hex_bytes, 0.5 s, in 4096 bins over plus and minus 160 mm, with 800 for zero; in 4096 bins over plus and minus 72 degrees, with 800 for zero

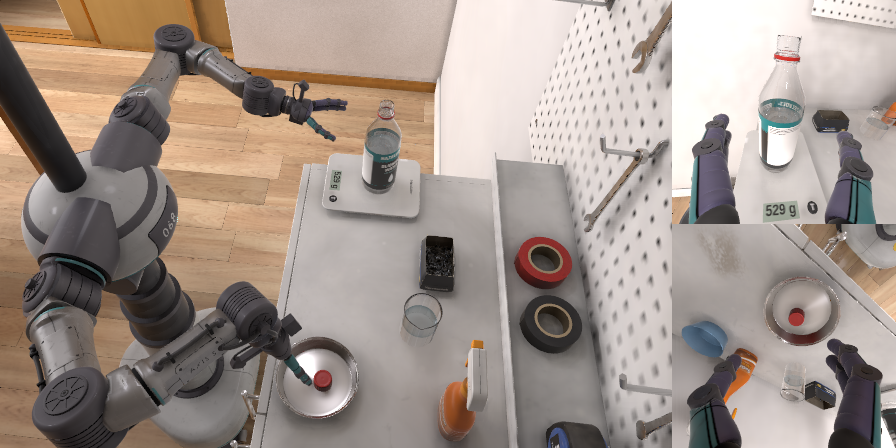R -57 812 304, 31 95 -3, -53 19 83, 70, tips 0 -41 96, 8 40 97, -8 40 97. L 11 802 815, 96 18 -23, -23 -2 -97, 83, tips 0 50 96, 8 -49 97, -8 -49 97. Camera 997, 1 82 57, 100 -1 0

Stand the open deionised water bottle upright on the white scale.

80080080080080080026A8008008008008008008008008007FE7FE811800800800000800800800800800800800800800
